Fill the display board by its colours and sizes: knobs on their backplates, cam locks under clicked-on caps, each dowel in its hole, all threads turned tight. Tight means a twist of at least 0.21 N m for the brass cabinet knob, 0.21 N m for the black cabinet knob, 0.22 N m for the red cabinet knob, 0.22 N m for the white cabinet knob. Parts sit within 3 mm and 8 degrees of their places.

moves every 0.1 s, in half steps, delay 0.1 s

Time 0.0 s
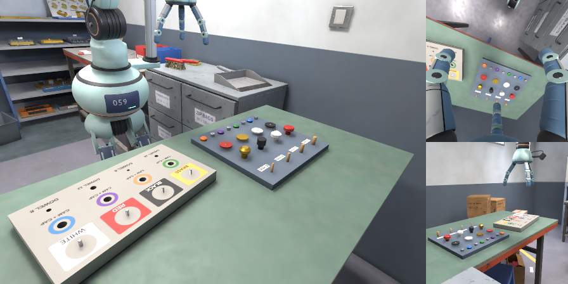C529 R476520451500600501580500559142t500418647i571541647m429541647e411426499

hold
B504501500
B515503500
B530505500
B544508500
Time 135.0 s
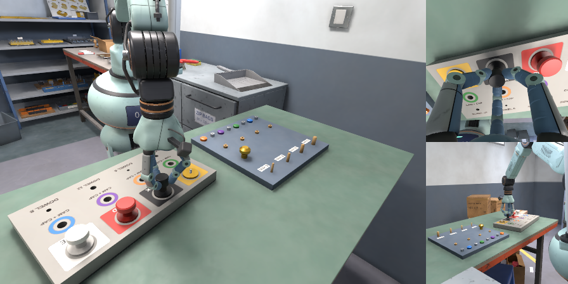C529 R476582353500600500400500494020t500482645i515509645m484510645e453463415

R500502500498608500500
R500500500500610500500
R500500500500600498500
R500502500500582498500
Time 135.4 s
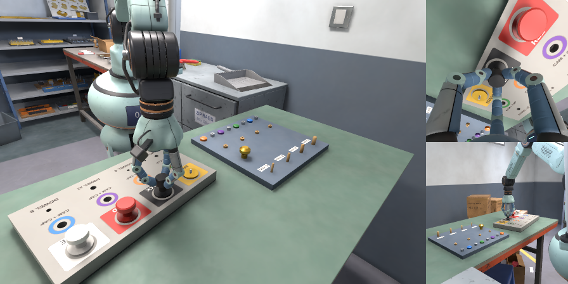C529 R476582353500600500428500569020t500482645i515509645m484510645e453462415

R500500500500546500500
R500500500500518500500
hold
hold
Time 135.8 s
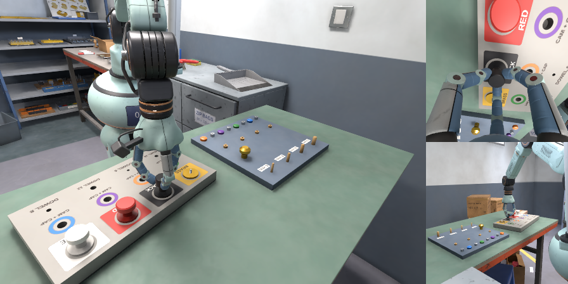C529 R476582353500600501452500588020t500481645i515509645m484509645e453462415

Rt500526485i466482473m533479473
R500498500t500509496i487493493m513492493
Rt500499500i501500500m499500500
R500500500498494500500t500497500i502501500m498501500
R502498500498462500500t500497500i503502500m497502500
R502498500500428502500
R500498500500404502500m499501500
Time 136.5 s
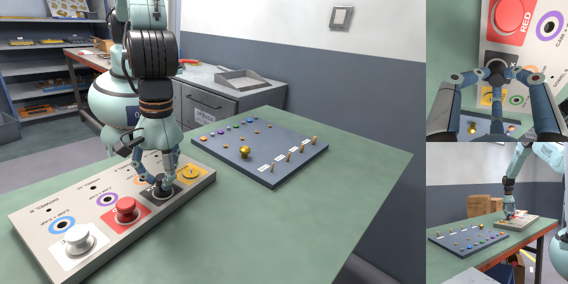C529 R476581353500600500441500581027t500478646i518511646m481511646e453462416

R500500500500392500500i502501500m499501500
R500500500500386500500t500499500i503501500m498501500
R500500500500384502500t500498501
R500500500500386502500i502501501m498501501
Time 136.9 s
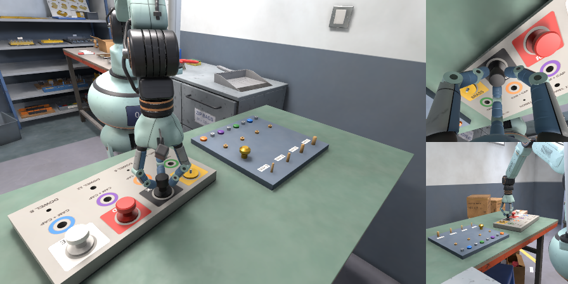C529 R476581353500600500401500515031t500477646i520512646m480512646e453462416

R500500500502384500500
R500500500502386500500t500499500
R500500500500384500500
R500500500500384500500
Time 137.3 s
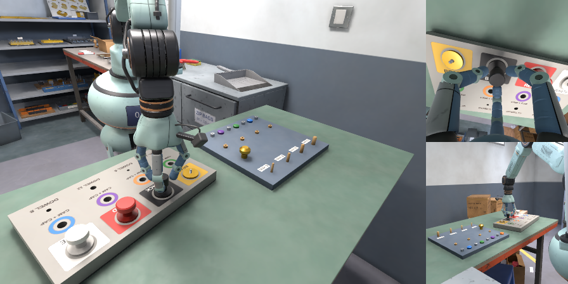C529 R476581353500600500425500434035t500475647i522513647m478513647e453462416

R500500500500386502500
R500502500500384502500
R500502500500382500500
R500500500500384500500
